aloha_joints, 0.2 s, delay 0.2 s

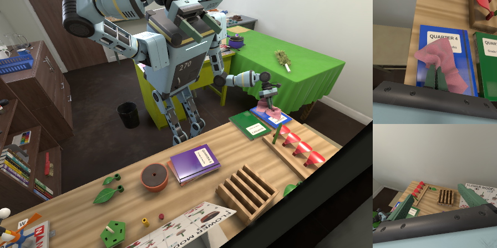R joints 26 127 36 120 101 -54 -135, 457 -280 628, 86 12 -50, 17 -98 6, 110. L joints 34 2 21 97 25 -82 136, 545 324 37, 56 -28 -78, -43 -90 1, 3. Torso joints 447. Base. Camera 819 -727 796, -53 49 -69, 71 71 -4
[0.596, 0.032, 0.360, 1.697, 0.439, -1.430, 2.380, 0.03, 0.458, 2.211, 0.635, 2.099, 1.761, -0.939, -2.353, 1.00, 0.447, 0.000, 0.000, 0.000]

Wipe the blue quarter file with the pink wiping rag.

[0.491, -0.138, 0.218, 1.860, 0.278, -1.431, 2.454, 0.00, 0.457, 2.212, 0.635, 2.098, 1.761, -0.938, -2.353, 1.00, 0.447, 0.000, 0.000, 0.000]
